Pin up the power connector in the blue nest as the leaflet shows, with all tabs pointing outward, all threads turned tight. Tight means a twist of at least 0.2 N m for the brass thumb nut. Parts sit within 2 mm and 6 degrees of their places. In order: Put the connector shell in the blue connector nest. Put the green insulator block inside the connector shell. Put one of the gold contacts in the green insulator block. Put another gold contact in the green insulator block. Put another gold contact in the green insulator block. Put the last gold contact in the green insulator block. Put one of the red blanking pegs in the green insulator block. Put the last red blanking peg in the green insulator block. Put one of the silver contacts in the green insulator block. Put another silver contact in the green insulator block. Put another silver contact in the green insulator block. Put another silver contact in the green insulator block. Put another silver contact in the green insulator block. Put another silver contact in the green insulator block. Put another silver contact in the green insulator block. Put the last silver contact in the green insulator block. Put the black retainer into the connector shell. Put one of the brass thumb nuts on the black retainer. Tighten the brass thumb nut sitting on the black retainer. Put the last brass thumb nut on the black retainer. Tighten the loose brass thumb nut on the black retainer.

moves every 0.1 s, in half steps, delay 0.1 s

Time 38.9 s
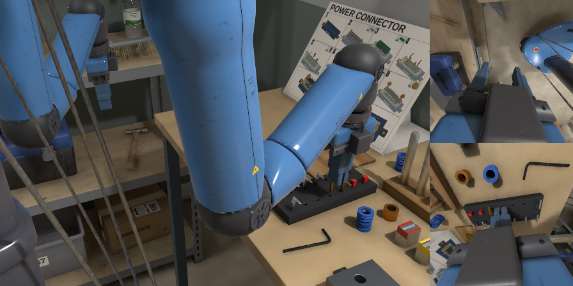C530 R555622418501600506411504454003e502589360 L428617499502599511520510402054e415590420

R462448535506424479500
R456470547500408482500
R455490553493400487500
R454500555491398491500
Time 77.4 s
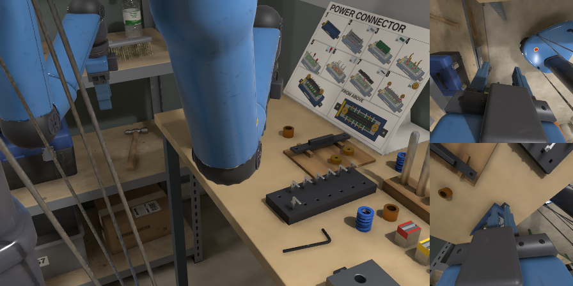C530 R522617454501600503464503407014e501584382 L428617499502599510520510402054e415590420

R539500401506562501500
R541502402504562500500
R541506406502560501500
R537510413498556504500
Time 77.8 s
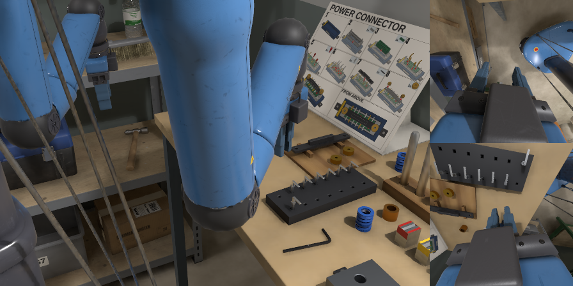C530 R531617432503600508426507434014e498589363 L428617499502599511520510402054e415590420

R528522436496542507500
R516540468495524509500
R507538490495510509500
R503518499
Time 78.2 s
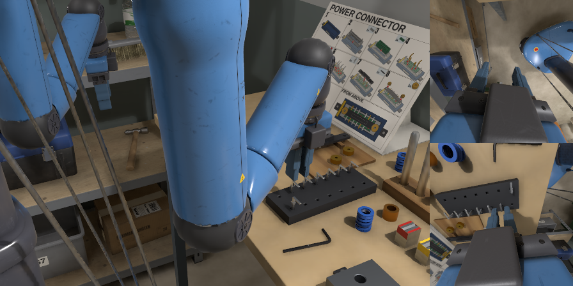C530 R536624421498600505410501456014e495590354 L428617499502599511520510402054e415590420

hold
hold
hold
R500510500
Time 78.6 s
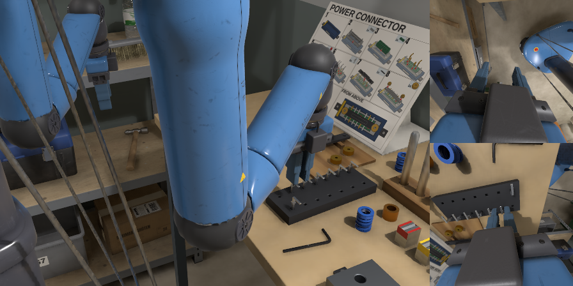C530 R537625421497600505410500456014e496590355 L428617499502599511520510402054e415590420

R502522501
R502524501
R500518500501498498492
R500510500
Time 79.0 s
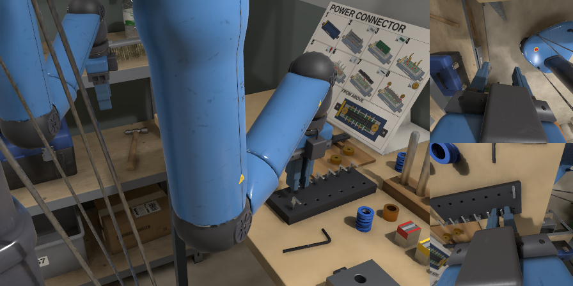C530 R537629421498600505410500456014e495590354 L428617499502599511520510402054e415590420

R498504499500500500500
hold
hold
R500500500500500500497
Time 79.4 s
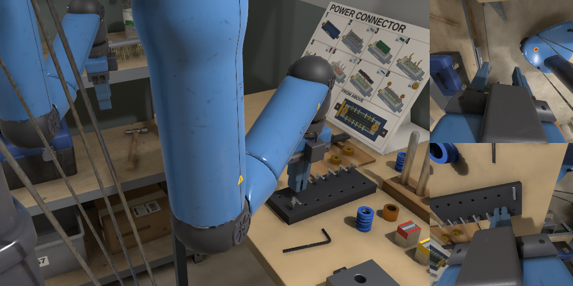C530 R537630421498600505411500455004e495590354 L428617499502599511520510402054e415590420

hold
hold
R500496500500500500509
R501482498
R501464498
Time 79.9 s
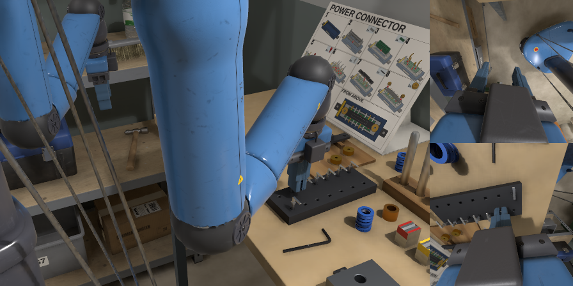C530 R537630421498600505411500455003e495590354 L428617499502599511520510402054e415590420

R499444497505500494500
R496430500509498487500
R486430520512484486500
R476440544513470484500
